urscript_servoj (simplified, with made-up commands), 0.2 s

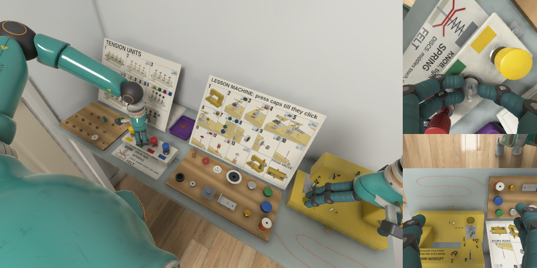R joints -55 104 92 105 -71 101 112, 355 -467 245, 0 0 -100, 0 100 0, 126, tips 0 -75 146, 12 74 147, -12 74 147. L joints 120 65 -111 116 -84 60 107, 440 178 31, -1 0 -100, 80 60 -1, 16, tips 0 18 130, 12 -16 130, -12 -14 131. Torso joints 424. Base. Camera 78 -225 656, 61 25 -75, 44 -90 6
right: servoj([-0.9568, 1.8083, 1.6057, 1.8308, -1.2371, 1.7645, 1.9500])
right: rq_move(0)
right: set_thumb([0.000, -0.075, 0.146])
right: set_index([0.012, 0.074, 0.147])
right: set_middle([-0.012, 0.074, 0.147])
left: servoj([2.1004, 1.1404, -1.9332, 2.0251, -1.4621, 1.0462, 1.8701])
left: rq_move(222)
left: set_thumb([0.000, 0.018, 0.130])
left: set_index([0.012, -0.016, 0.130])
left: set_middle([-0.012, -0.014, 0.131])
set_torso([0.424])
set_base([0.000, 0.000, 0.0000])

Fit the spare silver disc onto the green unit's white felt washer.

left: servoj([2.1321, 1.1639, -1.9122, 2.0358, -1.4249, 1.0825, 1.8542])
left: rq_move(197)
left: set_thumb([0.000, 0.025, 0.130])
left: set_index([0.012, -0.023, 0.131])
left: set_middle([-0.012, -0.023, 0.131])
